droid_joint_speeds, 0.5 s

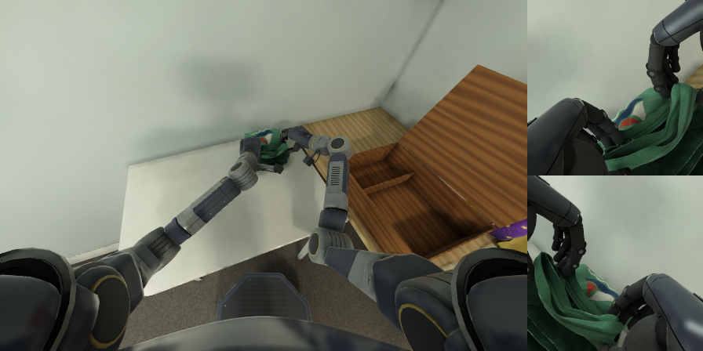R joints -10 33 24 73 46 -66 -62, 642 -91 896, 36 38 -85, 63 57 53, 29, tips 15 25 124, 21 68 125, 4 68 125, -13 68 122, -28 70 109. L joints 21 32 -66 90 -23 -54 59, 606 24 894, 52 -7 -85, -85 4 -53, 28, tips 15 -25 124, 21 -68 125, 4 -68 125, -12 -66 121, -27 -68 110. Torso joints 569. Base. Head 0 54. Camera 107 0 1420, 59 0 -81, 0 -100 0

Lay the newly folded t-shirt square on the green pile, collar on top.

[0.04, 0.11, -0.07, -0.01, -0.24, -0.20, 0.27, 0.56, 0.001, -0.012, 0.000, 0.000, 0.013, 0.000, 0.000, 0.012, 0.000, 0.000, 0.014, 0.000, 0.000, 0.013, 0.000, -0.02, 0.09, 0.08, 0.04, 0.38, -0.17, -0.14, 0.55, 0.000, 0.012, 0.000, 0.000, -0.014, 0.001, -0.002, -0.013, 0.000, 0.000, -0.015, 0.000, 0.000, -0.015, 0.000, 0.000, 0.000, 0.000, 0.000, 0.00, 0.00]
